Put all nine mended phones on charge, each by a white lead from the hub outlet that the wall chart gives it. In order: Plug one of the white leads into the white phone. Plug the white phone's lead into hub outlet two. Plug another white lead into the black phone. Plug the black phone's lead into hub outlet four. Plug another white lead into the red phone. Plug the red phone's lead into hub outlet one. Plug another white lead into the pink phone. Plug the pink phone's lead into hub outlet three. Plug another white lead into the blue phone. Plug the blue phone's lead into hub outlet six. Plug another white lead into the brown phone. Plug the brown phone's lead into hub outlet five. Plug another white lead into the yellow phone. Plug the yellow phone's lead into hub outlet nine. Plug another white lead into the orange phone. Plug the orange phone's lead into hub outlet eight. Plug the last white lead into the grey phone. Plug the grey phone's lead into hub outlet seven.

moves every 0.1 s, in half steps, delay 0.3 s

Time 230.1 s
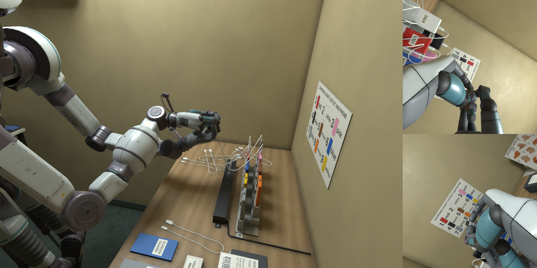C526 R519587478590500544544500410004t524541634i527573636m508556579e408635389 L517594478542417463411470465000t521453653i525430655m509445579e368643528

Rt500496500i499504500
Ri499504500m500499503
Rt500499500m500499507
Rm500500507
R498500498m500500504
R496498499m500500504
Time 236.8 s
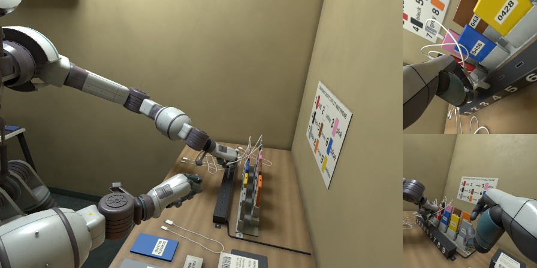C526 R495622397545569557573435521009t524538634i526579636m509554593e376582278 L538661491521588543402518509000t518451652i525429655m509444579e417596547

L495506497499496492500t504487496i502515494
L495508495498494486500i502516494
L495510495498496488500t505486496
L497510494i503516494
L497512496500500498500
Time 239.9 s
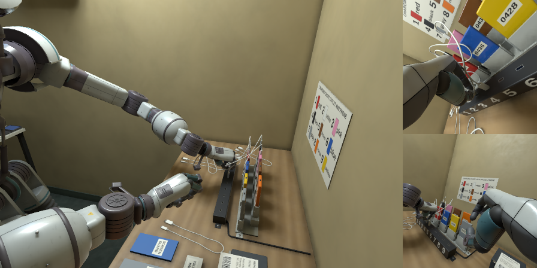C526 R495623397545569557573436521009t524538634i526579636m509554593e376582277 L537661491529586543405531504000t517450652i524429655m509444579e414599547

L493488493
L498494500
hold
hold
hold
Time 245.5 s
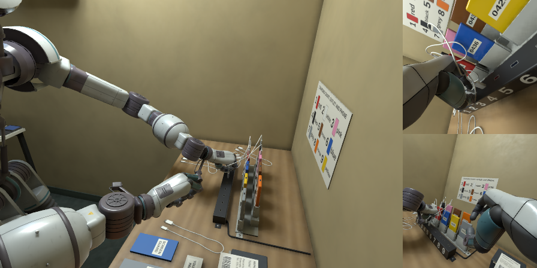C526 R495622397545569557573435521009t524538634i526579636m509554593e376582277 L537663491526583550404528504007t522462653i523422654m509446592e417599544

L500486500498506512500t500485497i502511498m500500496
L500492500499504508500t500484496i502515496
Lm500500496
Lt499511503i498492503m499500503
Lt499513503m500500503
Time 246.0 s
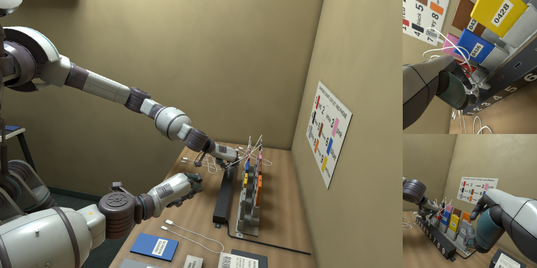C526 R495622397545569557573435521009t524538634i526579636m509554593e376582277 L537659490520586547402516512000t522454652i525427653m509446590e419594546

L500500500
Lt500504500m500500502
hold
hold
L500502500498500502500t500498500i500504499
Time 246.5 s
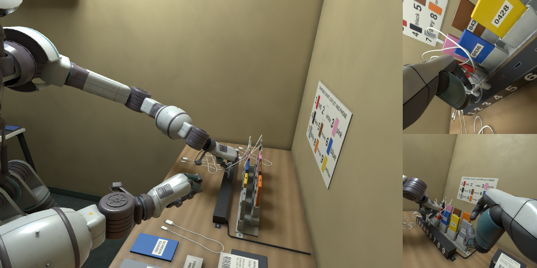C526 R495622397545569557573435521009t524538634i526579636m509554593e376582277 L537658490520586547402516512007t521462653i523423655m509446592e419594546

L500504502t500496501i501507500
L500502502498500502500i501506500
Lt500496500i501505500
Lt500494500i501506500
Lt500494500i501506500
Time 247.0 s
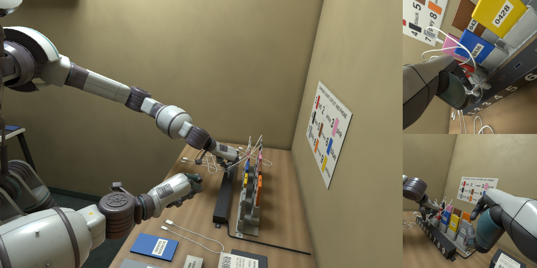C526 R495622397545569557573435521009t524538634i526579636m509554593e376582277 L537659490518587546402515512002t521459654i524428655m509446593e419594546

Lt500495500i500501500
Lt500497499i500505499
Lt500493497i501510497m500500498
Lt501492498i502511497m500500496
Lt501493498
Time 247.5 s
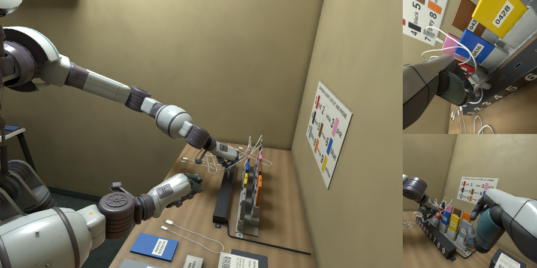C526 R495622397545569557573435521009t524538634i526579636m509554593e376582277 L537659490518587546402514512000t521454654i524431656m509446593e419594547

Lm500500496
Lm500500496
Lm500500496
L500504500
L501504496
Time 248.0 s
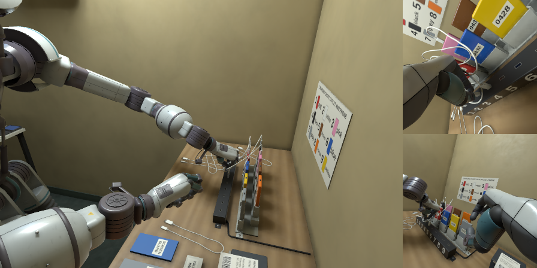C526 R495622397545569557573435521009t524538634i526579636m509554593e376582277 L537658490518587546402514512000t521453653i525433656m509446587e419594547

L501506496m500500501
L500508498
L498510502500500498500
L498514502499500496500
L499514504
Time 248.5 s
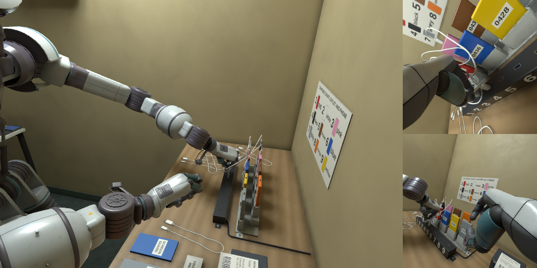C526 R495622397545569557573435521009t524538634i526579636m509554593e376582277 L537659489518587546402515512000t520453653i525433656m509446586e419594546

L499514504500500498500
hold
hold
L501514506500498500500
L501520508499492492500
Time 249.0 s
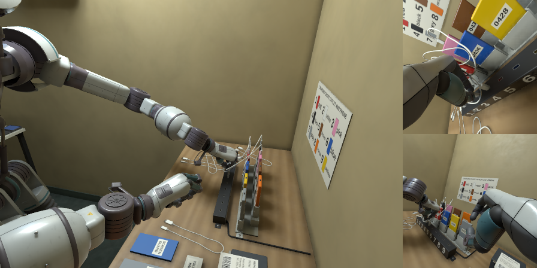C526 R495622397545569557573435521009t524538634i526579636m509554593e376582278 L537659489521586546402518512000t520453653i525433656m509446586e418595546

L499526508498488484500
L499528508498492488500
L501524508499496494500
L501526506
L499526504
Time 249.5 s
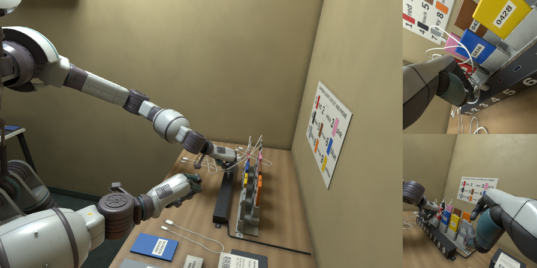C526 R494623397545569557573435521009t524538634i526579636m509554593e376582278 L537660490525585546403526506000t519452653i525432656m509446586e416598545

L501526508t504494499i501512497e500500500
L501522510t505493499i502514496m500500499
Lt504491498m500499498
Lt504488497i502515495
L499508504t504487496i502516495m500500498
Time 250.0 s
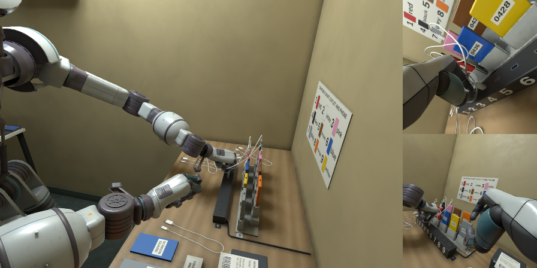C526 R495623397545569557573436521009t524538634i526579636m509554593e376582277 L538663490526585546404526505000t518454653i524432656m509446586e416599545

Lt504486496i503517494m500500498
L499508504
Lt504484495i503519493m500499498
hold
Lt505483494i504521492m500500498
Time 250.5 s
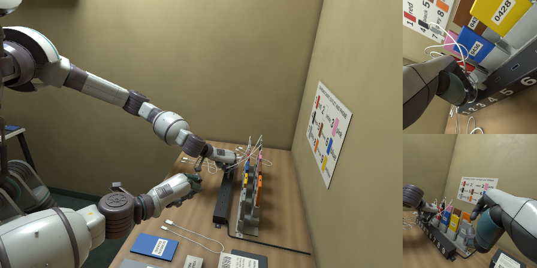C526 R495622397545569557573435521009t524538634i526579636m509554593e376582277 L537663490526585546404526505000t518453653i525432656m509445583e416599545

Li504521493m500500498
L500504502t504489496i502514495m500501501
L500502498t502501499i498501498m500500507
L500502498t502508500i497489500
Lt503507500i498488499m500500508
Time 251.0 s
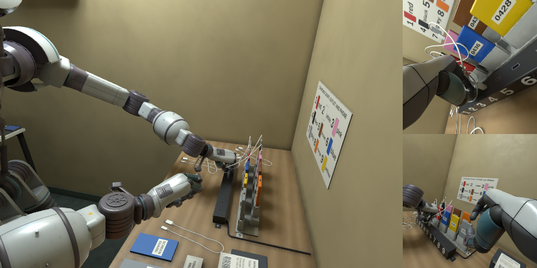C526 R495622397545569557573435521009t524538634i526579636m509554593e376582278 L538663490526585546404527505000t519453653i527432656m509445580e416599545

L498496500500502502500t503507501i498487498m500500506
L500490502501504506500t501503500i498491497m500501505
L502486502504506512500m500500502
L502486502504508514500t500497500i499496500
L502486500504508512500t500492498i500505500m500500498
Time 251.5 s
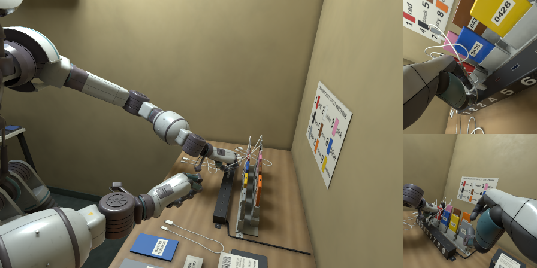C526 R495622397545569557573435521009t524538634i526579636m509554593e376582277 L537662490525586546403524507009t522462653i523419654m509445592e417598545

L500490500501504508500t501486497i502512499m500501496
L500494500501502504500t501485496i502516497
Lm500500496
Lt500497499i500503499m500500496
Lt499503501i499496501m500500496
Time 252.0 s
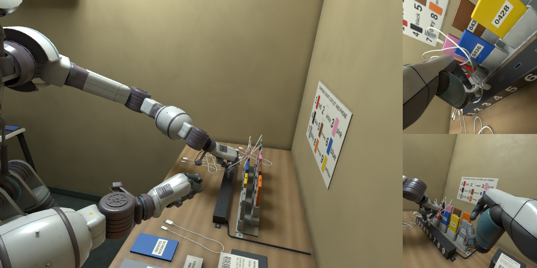C526 R495622397545569557573435521009t524538634i526579636m509554593e376582278 L538658490520586547402516512000t523449650i525428652m509446589e419594546

L500502500i499496502m500500496
L498508502498500502500t500501501i500499501m500500496
L499512504t500499500i500502500m500500496
L500508502500500502500t500497500i500504499m500500497
L500504500t499507502i499496502m500500511
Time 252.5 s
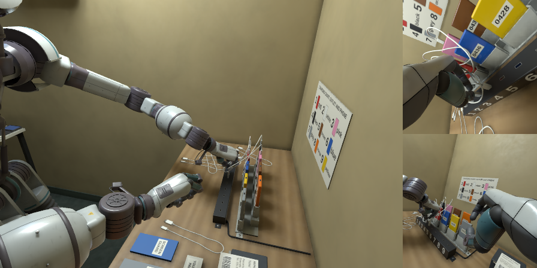C526 R495622397545569557573435521009t524538634i526579636m509554593e376582277 L537659490519586546402515512000t522450651i524427653m509446583e418594546

Lt500505502
Lt501500500i500500501m500499508
Lt501494499i501505499m500499498
Lt500493498i501506498m500500496
Lt500503501i500499500m500500502
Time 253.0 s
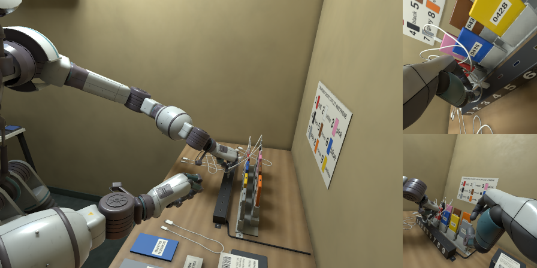C526 R495622397545569557573436521009t524538634i526579636m509554593e376582277 L537660491518587547402514512000t522453653i524425655m509446592e418594546

Lt500501500i500502500m500500503
Lt500498499i500504499m500500499
Lt500497499m500500496
hold
Lm500500496
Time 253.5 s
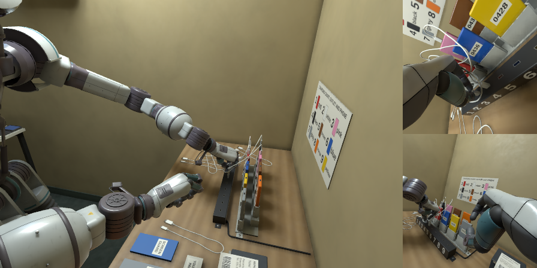C526 R495622397545569557573435521009t524538634i526579636m509554593e376582277 L537660491519587547402514512000t522451652i524428654m509446591e418594546

L500502498
L501502494
L501504494
L500506498
L498508500500498498500m500500501
L496512501499498494500
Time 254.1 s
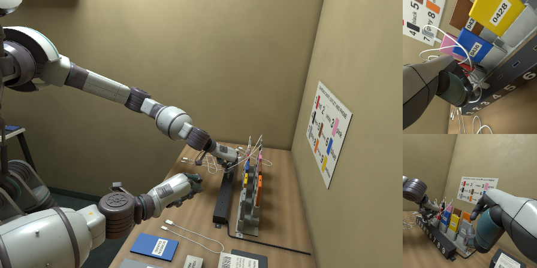C526 R495622397545569557573435521009t524538634i526579636m509554593e376582278 L538660490519587547402514512000t521451652i524429654m509446585e419595545

hold
Lm500500501
Lt502497500i501505499
hold
Lt502495499i501507498m500500498
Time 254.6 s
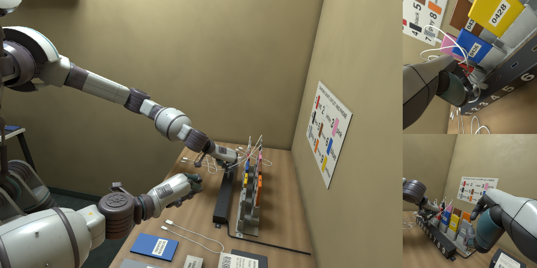C526 R495622397545569557573435521009t524538634i526579636m509554593e376582278 L537661490521586546402517512000t520451652i524428654m509446586e418596546

L502510500497498496500t502493498i501508498
L502512500497494492500i502509497m500499497
L500514500499496494500t503492497i501510497
L500518502499498496500t504491497i502511496m500500498e500504498
L500518500
L500518500t505489497i502513496m500500498
L500518502
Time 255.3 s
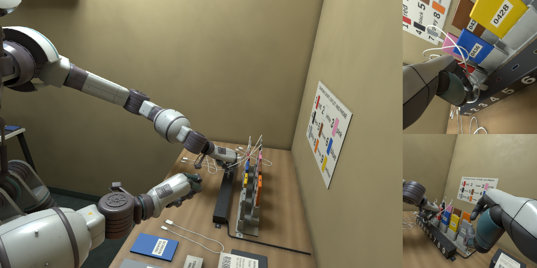C526 R495622397545569557573435521009t524538634i526579636m509554593e376582278 L537661489523586546403522509000t518450652i524428654m509445583e417597545

L503514506t505488496i502515495m500499497
hold
L501512504
hold
hold
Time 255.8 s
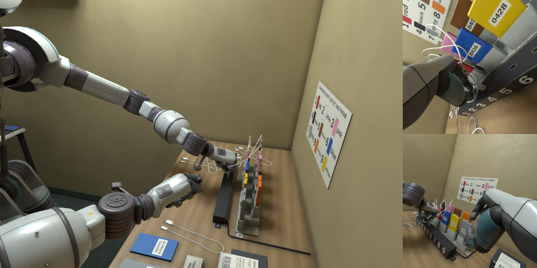C526 R495622397545569557573435521009t524538634i526579636m509554593e376582277 L538662489524586546403523508000t517450652i524429654m509444580e417597545

L502506502501502506500t506490497i502512496m500500501
L502502502503504510500t505500500i501503498m500499504
L502498502503504510500t504511501i499494500m500503508
L500494502501504508500t504514502i499490501m500501507
L498490498501502506500t502514501i498489501
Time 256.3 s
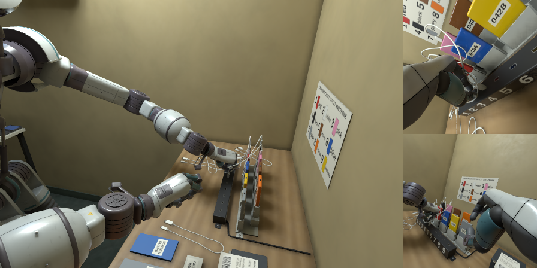C526 R495622397545569557573435521009t524538634i526579636m509554593e376582278 L538662489522586546402519510000t518451652i524429654m509444581e418596545

L497488496t501507501i499492501m499500503
L497484490t500502500i499495500m499500503
L496476486
L486464486m500500503
L472454488i499500500e497484521
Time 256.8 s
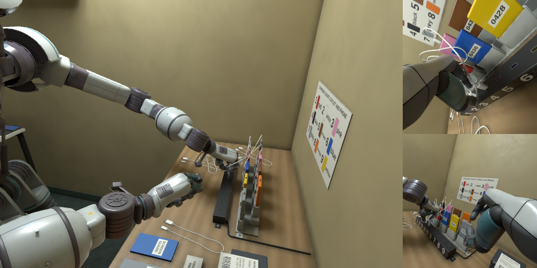C526 R495622397545569557573435521009t524538634i526579636m509554593e376582277 L537659488519586547402515512014t522466653i523417655m508446589e419595545

L453446499i500501500m500500502e489480534
L439446509t500497499i500503499e478482546
L434456530500494500500t500493498i501507498m500500498e469486553
L432472548500490502500t499500500i500501500m500500501e462490556
L437490570500488502500t500498500i500504500m500500499e454492559
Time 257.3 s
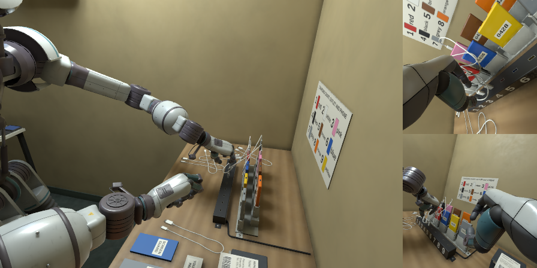C526 R495622397545569557573435521009t524538634i526579636m509554593e376582278 L528646487520586547402516512013t522465653i523416655m508446592e416590552

L442508587500484502500t501493499i501508499m500500497e448494558
L447522595500482502500t500503501i500500501m500500501e445498554
L455526591500482502500e446498548
L462534584500484502500i499495501e453500539
L469542577502486502500e458502532
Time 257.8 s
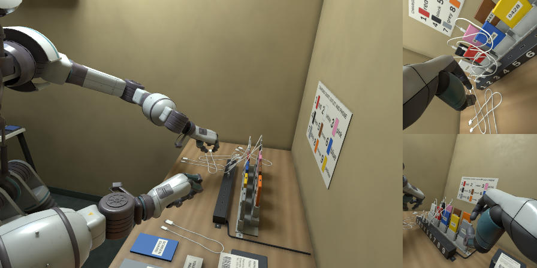C526 R495622397545569557573435521009t524538634i526579636m509554593e376582278 L511644506514586548401516500003t522459652i524424654m508446590e403588568

L476550568502488502500e465506523
L483552563500488500500e470508516
L486550555500490500500
L487544546500492500500
L491530534500494500500
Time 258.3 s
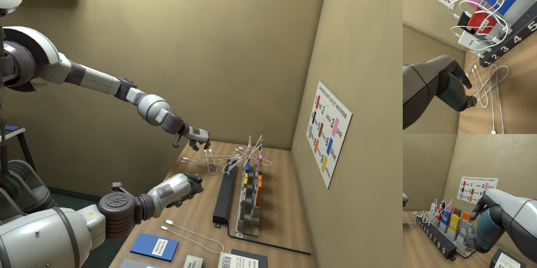C526 R495622397545569557573435521009t524538634i526579636m509554593e376582277 L502655527507586550402515487012t521465653i523419655m508446593e392589577

L495518521500496500500
L497510507
hold
hold
L500500500
